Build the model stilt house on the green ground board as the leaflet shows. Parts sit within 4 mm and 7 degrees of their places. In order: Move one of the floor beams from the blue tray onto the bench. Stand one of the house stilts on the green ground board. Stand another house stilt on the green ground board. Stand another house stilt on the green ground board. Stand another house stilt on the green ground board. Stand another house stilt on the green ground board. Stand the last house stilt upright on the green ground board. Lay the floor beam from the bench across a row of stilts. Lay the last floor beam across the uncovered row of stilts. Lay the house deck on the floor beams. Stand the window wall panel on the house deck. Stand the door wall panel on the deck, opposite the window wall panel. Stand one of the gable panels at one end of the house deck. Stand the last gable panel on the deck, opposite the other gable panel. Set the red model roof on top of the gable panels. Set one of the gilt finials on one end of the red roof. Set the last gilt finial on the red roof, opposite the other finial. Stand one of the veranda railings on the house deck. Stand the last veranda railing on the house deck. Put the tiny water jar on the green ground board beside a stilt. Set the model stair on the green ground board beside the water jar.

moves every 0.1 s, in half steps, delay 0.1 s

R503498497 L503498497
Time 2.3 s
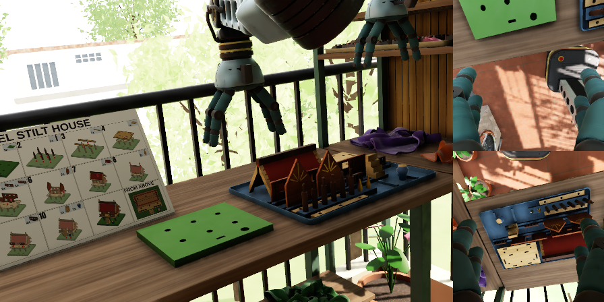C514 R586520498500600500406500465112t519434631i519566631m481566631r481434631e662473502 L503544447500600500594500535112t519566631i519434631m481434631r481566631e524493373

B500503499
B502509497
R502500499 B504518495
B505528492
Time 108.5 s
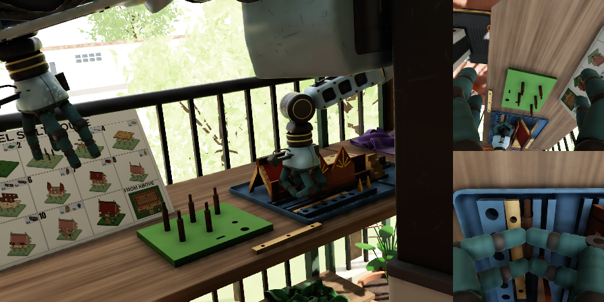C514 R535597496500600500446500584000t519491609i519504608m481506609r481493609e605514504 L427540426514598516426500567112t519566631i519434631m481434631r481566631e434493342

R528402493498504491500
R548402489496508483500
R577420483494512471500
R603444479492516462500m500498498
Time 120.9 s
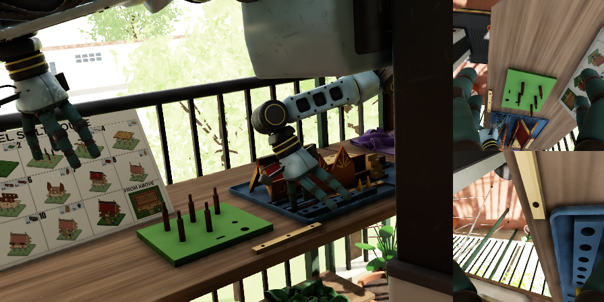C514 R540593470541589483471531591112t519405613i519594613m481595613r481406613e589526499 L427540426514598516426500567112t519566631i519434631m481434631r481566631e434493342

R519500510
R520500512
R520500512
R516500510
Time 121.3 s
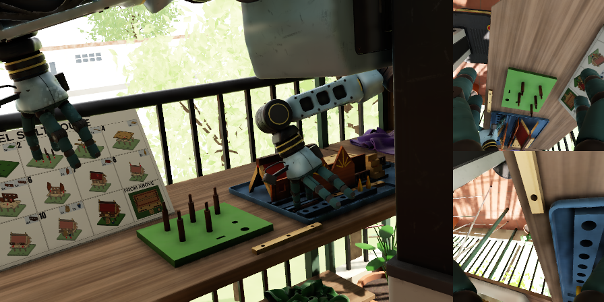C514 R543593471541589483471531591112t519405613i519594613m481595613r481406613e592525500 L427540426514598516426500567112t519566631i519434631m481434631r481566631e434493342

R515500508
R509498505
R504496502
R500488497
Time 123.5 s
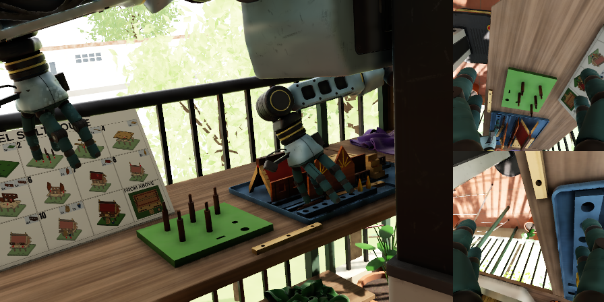C514 R543586472541589483471531591112t519434631i519567631m481566631r481433630e593522502 L427540426514598516426500567112t519566631i519434631m481434631r481566631e434493342

Rt500495498i500504499m500505498r500496499
Rt500485492i500514493m500514492r500486493
Rt500478487i500522487m500523486r500478487
Rt500479486i500523484m500524484r500477484
Rt500485488i500517487m500517487r500483487
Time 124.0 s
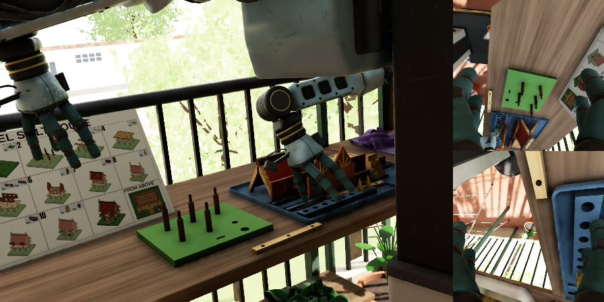C514 R543586472541589483471531591112t519421625i519578626m481577625r481422626e593522502 L427540426514598516426500567112t519566631i519434631m481434631r481566631e434493342

Ri500509492
hold
hold
R502494499
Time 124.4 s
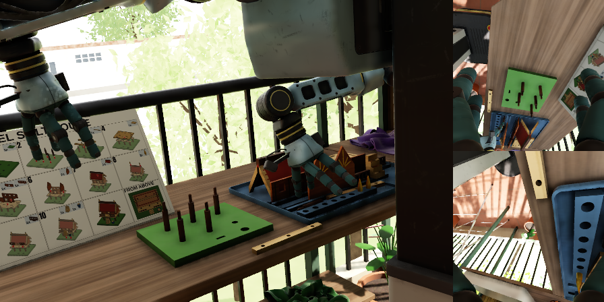C514 R543586472541589483471531591112t519407614i519594613m481594613r481406613e593522502 L427540426514598516426500567112t519566631i519434631m481434631r481566631e434493342

R501490502500498500500
R501482504500496500500
R503474510500492500500t500506505i500493505m500493505r500507505
R503468519501486502500t500513509i500487509m500487509r500513509
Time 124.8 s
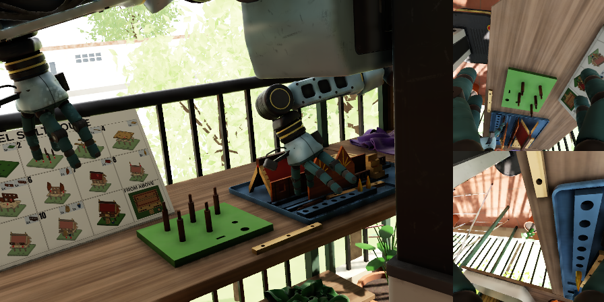C514 R543585472541589483470531590112t519408614i519594613m481594613r481406613e593522503 L427540426514598516426500567112t519566631i519434631m481434631r481566631e434493342

R505464527500480503500t500513508i500487508
R504462536501474504500t500510506i500487508m500490506r500512507
R505464543501470504500t500508505i500489507m500490505r500511506e502466524
R504468546501466504500t500513508i500489507m500491505r500510506e499460527
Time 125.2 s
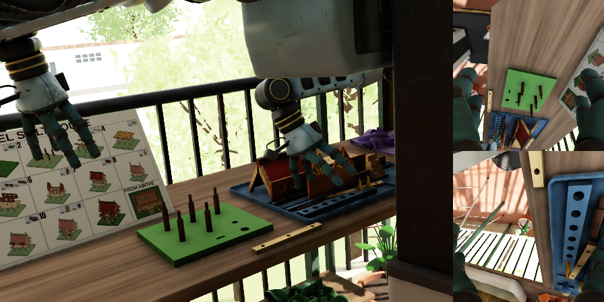C514 R544580476542590487461530587112t519421623i519581622m481582622r481418621e593519504 L427540426514598516426500567112t519566631i519434631m481434631r481566631e434493342

R506476547500464503500t500513506i500488507m500488507r500512507e501462526
R506484547500464503500t500514504i500488505m500488506r500511506
R507492549500466503500t500512501i500488503m500489505r500511504
R507496549500466503500t500513501i500490502m500490503r500510503
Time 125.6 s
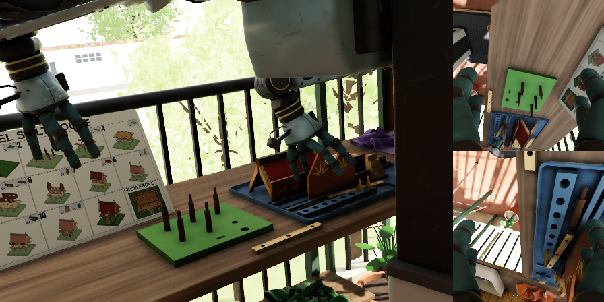C514 R544576483541591495445529578112t519435631i519568629m481570628r481431629e594513508 L427541426514598516426500567112t519566631i519434631m481434631r481566631e434493342

R507498549499464506500t500512500i500486501m500488501r500514501
R507500549499464506500t500512500i500487500m500487500r500513500
R506500547499464506500t500512500i500488500m500488500r500511500
R506504547498466504500t500511500i500489500m500488500r500511500
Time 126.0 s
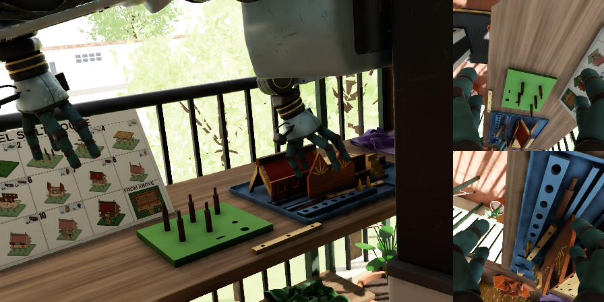C514 R545576491539592502431528566087t519451631i519554631m481557631r481445631e596510510 L427540426514598516426500567112t519566631i519434631m481434631r481566631e434493342

R507508546498466504500t500505500i500488500m500488500r500512500
R506514542500470503500t500504500i500495500m500488500r500512500
R507518536500474503500i500496500m500495500r500504500
R503520526500480503500i500496500m500495500r500504500
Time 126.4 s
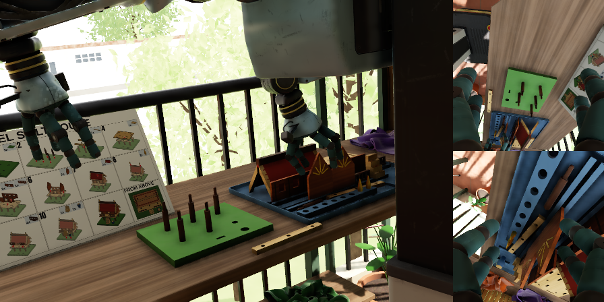C514 R546577499536593508419527552065t519460631i519542631m481543631r481458631e598507510 L427540426514598516426500567112t519566631i519434631m481434631r481566631e434493342

R503520519500486503500t500503500i500494500m500496500r500504500
R502518509t500501500i500497500m500497500r500502500
R503512503t500503500i500496500m500495500r500505500
R503508500t500499500i500501500m500499500r500500499
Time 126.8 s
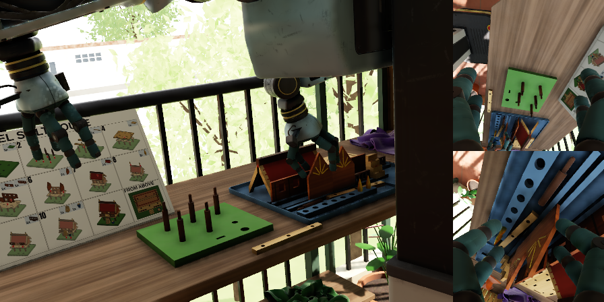C514 R546580503534593511414526545058t519463631i519538631m481538631r481462631e599507510 L427540426514598516426500567112t519566631i519434631m481434631r481566631e434493342

Ri500501500r500500499
Rm500502500r500499500
hold
Rm500501500
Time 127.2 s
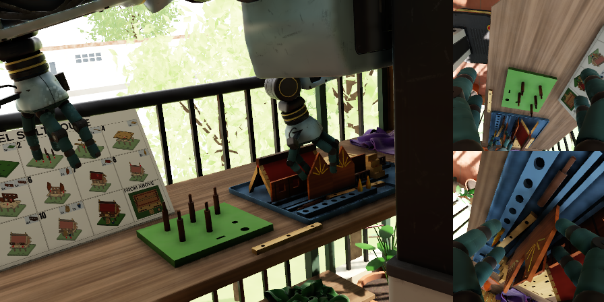C514 R546581503534593511414526544060t519462631i519538631m481538631r481462631e599507510 L427540426514598516426500567112t519566631i519434631m481434631r481566631e434493342

hold
R502500499
R502510499
R502522499
R502544499
R502562499
R502562499
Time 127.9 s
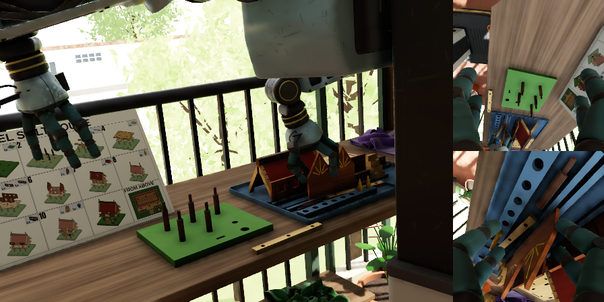C514 R546584503534593511414526544060t519462631i519538631m481538631r481462631e599509510 L427540426514598516426500567112t519566631i519434631m481434631r481566631e434493342

R502550499
R502532499
hold
R503506500
